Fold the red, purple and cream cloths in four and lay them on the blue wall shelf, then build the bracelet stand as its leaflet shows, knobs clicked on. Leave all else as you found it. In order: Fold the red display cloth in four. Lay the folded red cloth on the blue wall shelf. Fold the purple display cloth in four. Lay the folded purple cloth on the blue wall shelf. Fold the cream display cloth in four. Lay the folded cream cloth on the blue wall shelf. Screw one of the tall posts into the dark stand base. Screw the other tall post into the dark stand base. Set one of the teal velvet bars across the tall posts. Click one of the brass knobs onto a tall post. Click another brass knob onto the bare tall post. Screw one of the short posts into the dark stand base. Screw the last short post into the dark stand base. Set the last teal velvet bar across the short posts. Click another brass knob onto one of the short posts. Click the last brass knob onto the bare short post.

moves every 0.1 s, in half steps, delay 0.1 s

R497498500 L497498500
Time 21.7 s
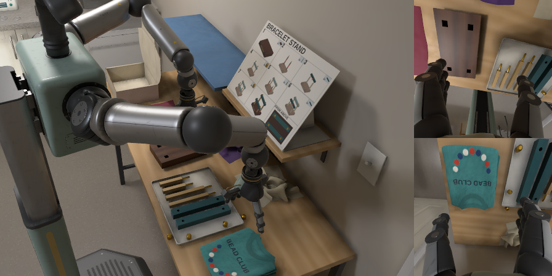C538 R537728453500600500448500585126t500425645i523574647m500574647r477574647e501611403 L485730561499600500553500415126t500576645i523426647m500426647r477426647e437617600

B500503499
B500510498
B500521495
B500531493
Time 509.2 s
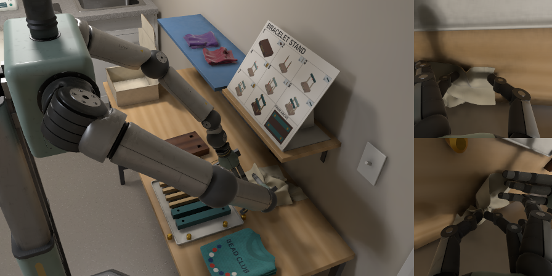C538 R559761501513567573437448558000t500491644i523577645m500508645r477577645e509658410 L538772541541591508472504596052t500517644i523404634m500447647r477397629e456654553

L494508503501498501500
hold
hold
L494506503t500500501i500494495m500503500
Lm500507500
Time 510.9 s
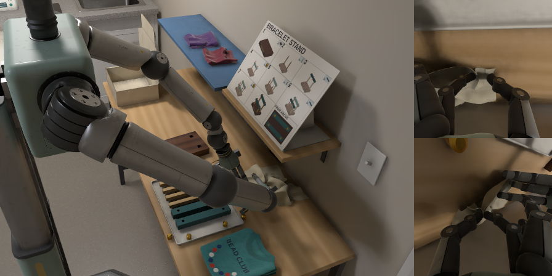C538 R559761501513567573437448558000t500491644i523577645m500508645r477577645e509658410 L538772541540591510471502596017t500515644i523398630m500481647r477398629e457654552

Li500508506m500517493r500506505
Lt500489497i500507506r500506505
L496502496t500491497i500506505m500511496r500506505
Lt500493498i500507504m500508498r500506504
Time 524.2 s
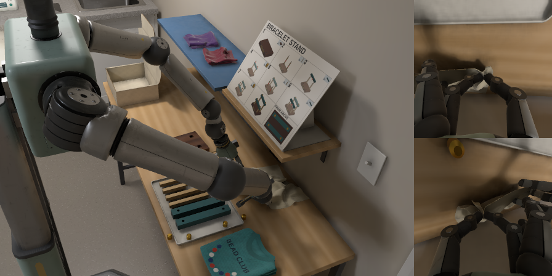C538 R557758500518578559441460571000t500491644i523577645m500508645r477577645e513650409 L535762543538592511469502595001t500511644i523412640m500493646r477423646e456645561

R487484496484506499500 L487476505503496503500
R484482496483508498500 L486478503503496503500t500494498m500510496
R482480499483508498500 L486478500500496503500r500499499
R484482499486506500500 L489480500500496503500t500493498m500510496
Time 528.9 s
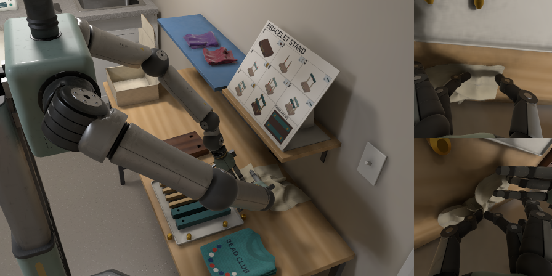C538 R556759503512564576438445556000t500491644i523577645m500508645r477577645e508658408 L533770539538591516460501592045t500532645i523397629m500469647r477398629e456653555

L497506500
L499508499
L497506497
L496504499
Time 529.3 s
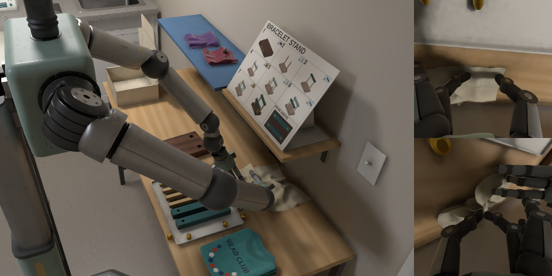C538 R556759503512564576438445556000t500491644i523577645m500508645r477577645e508658408 L533772539538591516460500592046t500532645i523397629m500469647r477398629e456654553

hold
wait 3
L497506500
hold
Lt500499500
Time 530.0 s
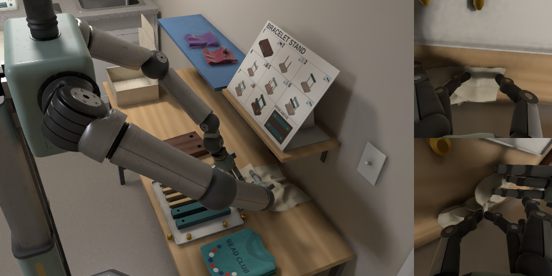C538 R556759503512564576438445556000t500491644i523577645m500508645r477577645e508658408 L533772539538591516460500592046t500532645i523397629m500469647r477398629e456654553

hold
hold
R499498501
L496506499500500500500
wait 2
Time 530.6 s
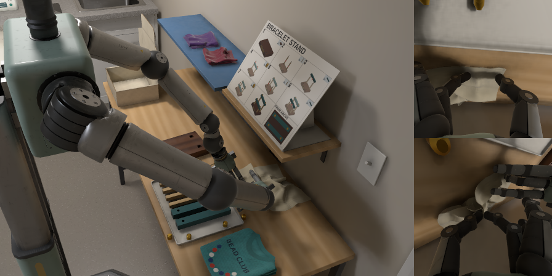C538 R556759503512564576438445556000t500491644i523577645m500508645r477577645e508658408 L533772539538591517460499592046t500533645i523397629m500469646r477398629e456654552

L496506502499500501500m500500501
hold
hold
L496506499t500498500m500501501
Lt500495500m500505500
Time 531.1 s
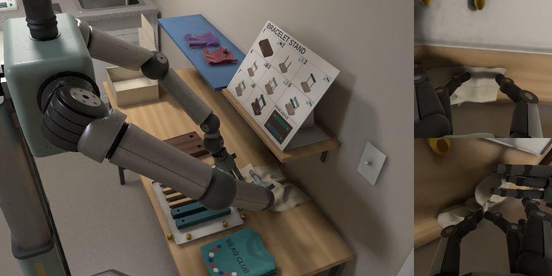C538 R556759503512564576438445556000t500491644i523577645m500508645r477577645e508658408 L533772539537591517460499592045t500533645i523397629m500470646r477398629e457654552

L497506497
L497506497m500505500
L497506497t500495500m500505500
L497506497t500495500m500505500
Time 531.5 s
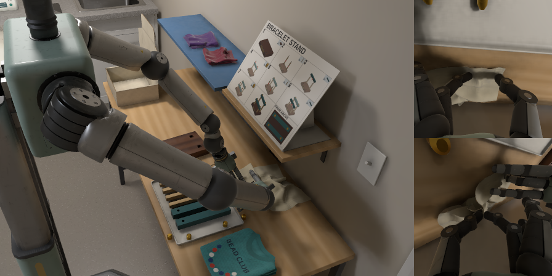C538 R556759503512564576438445556000t500491644i523577645m500508645r477577645e508658408 L533772538537591517460499592041t500531645i523397629m500473646r477398629e457654552

Lt500494500m500505500
Lm500505500
Lt500494499
hold
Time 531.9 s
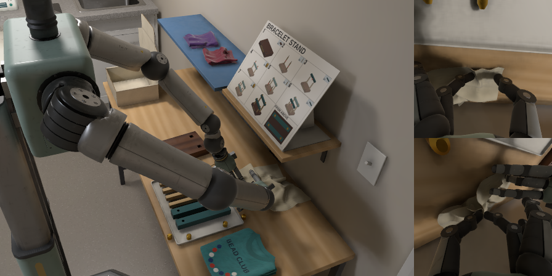C538 R556759503512564576438445556000t500491644i523577645m500508645r477577645e508658408 L533772538537591517460499592035t500530645i523397629m500477646r477398629e457654551

Lt500494499
hold
Lt500495500
Lt500494499i500501501m500508498r500502502
Lt500488497i500504503m500518494r500505504
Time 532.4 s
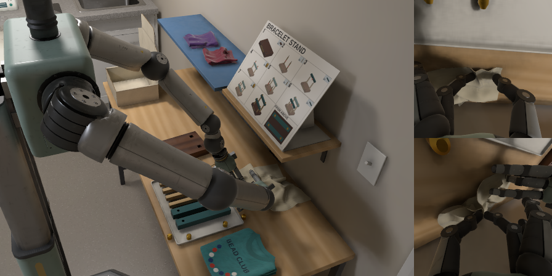C538 R556759503512564576438445556000t500491644i523577645m500508645r477577645e508658408 L533772538537591517460499592030t500527645i523397629m500479646r477398629e457654551

Lt500483494i500507506m500524490r500506505
Lt500484495i500506505r500506505
Lt500491498i500506505m500506499r500506505
Lt500498501i500506505m500497504r500507505
